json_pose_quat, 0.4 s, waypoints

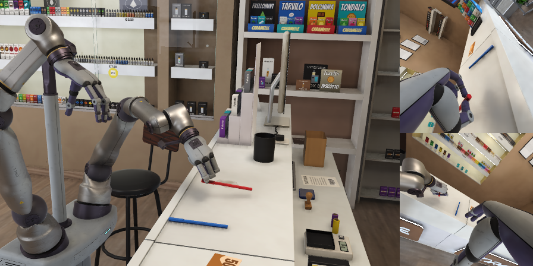R 319 -290 273, 0 0 -100, 100 -9 0, 106, tips 16 -12 136, 28 115 137, 5 116 138, -18 116 134. L 623 -112 43, 43 7 -90, -54 82 -19, 0, tips 18 -38 113, 24 -61 114, 5 -32 88, -11 -28 78. Camera 940 -1204 516, -30 92 -26, 95 31 2
{"right": {"position": [0.319, -0.290, 0.273], "rotation": [0.001, 0.738, 0.675, 0.000], "gripper": 0.106, "thumb": [0.016, -0.012, 0.136], "index": [0.028, 0.115, 0.137], "middle": [0.005, 0.116, 0.138], "ring": [-0.018, 0.116, 0.134]}, "left": {"position": [0.623, -0.112, 0.043], "rotation": [0.221, -0.301, 0.927, -0.033], "gripper": 0.000, "thumb": [0.018, -0.038, 0.113], "index": [0.024, -0.061, 0.114], "middle": [0.005, -0.032, 0.088], "ring": [-0.011, -0.028, 0.078]}}

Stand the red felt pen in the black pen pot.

{"left": {"position": [0.644, -0.053, 0.104], "rotation": [0.181, -0.409, 0.888, -0.104], "thumb": [0.018, -0.040, 0.111], "index": [0.024, -0.059, 0.113], "middle": [0.005, -0.032, 0.086], "ring": [-0.011, -0.028, 0.076]}}
